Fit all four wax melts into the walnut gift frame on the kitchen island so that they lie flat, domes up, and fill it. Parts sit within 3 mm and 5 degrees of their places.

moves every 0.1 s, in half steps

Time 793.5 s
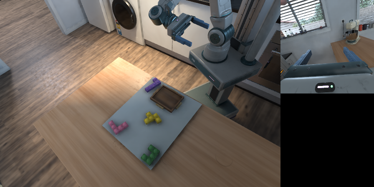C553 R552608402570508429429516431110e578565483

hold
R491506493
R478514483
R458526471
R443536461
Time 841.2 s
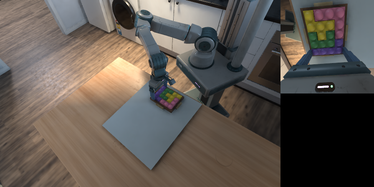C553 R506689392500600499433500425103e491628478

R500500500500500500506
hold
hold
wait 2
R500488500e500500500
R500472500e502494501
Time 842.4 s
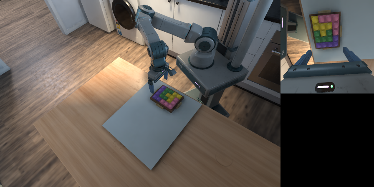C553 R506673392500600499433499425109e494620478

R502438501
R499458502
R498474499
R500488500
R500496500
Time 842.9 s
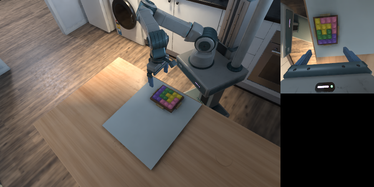C553 R506660392500600499433500425109e497614478

hold
hold
hold
hold
hold
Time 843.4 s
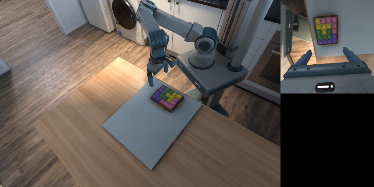C553 R506660392500600500433500425109e497614478

hold
hold
hold
hold
hold
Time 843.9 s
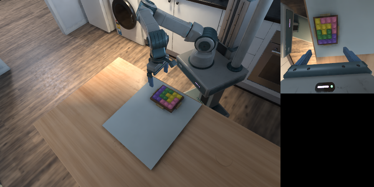C553 R506660392500600500433500425109e497614478

done
